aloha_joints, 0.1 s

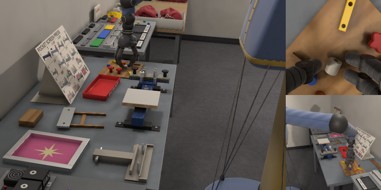R joints 91 45 -115 99 -66 -3 108, 752 -317 44, 0 0 -100, 82 58 0, 35, tips 0 -30 176, 15 28 178, -15 28 178. Torso joints 782. Base. Camera 475 1714 801, 8 -90 -42, -99 -11 5
[1.596, 0.786, -2.011, 1.722, -1.146, -0.051, 1.878, 0.23, 0.000, -0.030, 0.176, 0.015, 0.028, 0.178, -0.015, 0.028, 0.178, 0.782, 0.000, 0.000, 0.000]

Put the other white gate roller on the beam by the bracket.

[1.580, 0.783, -2.012, 1.711, -1.134, -0.060, 1.870, 0.23, 0.000, -0.030, 0.176, 0.015, 0.028, 0.178, -0.015, 0.029, 0.178, 0.782, 0.000, 0.000, 0.000]
